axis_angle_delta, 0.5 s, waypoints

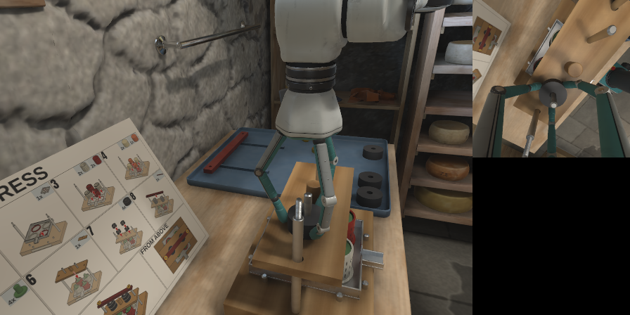R 571 221 152, 0 0 -100, -100 -2 0, 50, tips 0 -29 199, 29 17 199, -27 17 199. Base. Camera 531 621 453, 31 -85 -43, -95 -31 -6

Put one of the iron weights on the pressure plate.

position: -2.3 -2.6 4.1; gripper: 6.2; thumb: 0.0 -0.7 0.0; index: 0.4 0.2 0.0; middle: -0.4 0.2 0.0
base: 0.0 0.0 0.0
